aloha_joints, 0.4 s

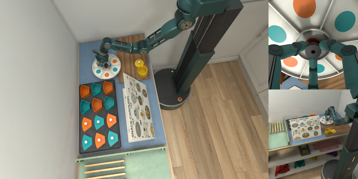R joints 4 40 76 14 -79 160, 644 -18 59, 0 0 -100, -96 -29 0, 30, tips 0 -23 151, 20 11 152, -21 12 152. Torso joints 669. Base. Camera 434 668 1117, 1 -37 -93, -99 14 -6
[0.076, 0.702, 1.326, 0.240, -1.370, 2.799, 0.20, 0.000, -0.023, 0.151, 0.020, 0.011, 0.152, -0.021, 0.012, 0.152, 0.669, 0.000, 0.000, 0.000]

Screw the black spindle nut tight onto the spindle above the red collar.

[0.149, 0.846, 1.032, 0.659, -1.625, 1.988, 0.21, 0.000, -0.023, 0.151, 0.020, 0.011, 0.152, -0.023, 0.013, 0.152, 0.669, 0.000, 0.000, 0.000]
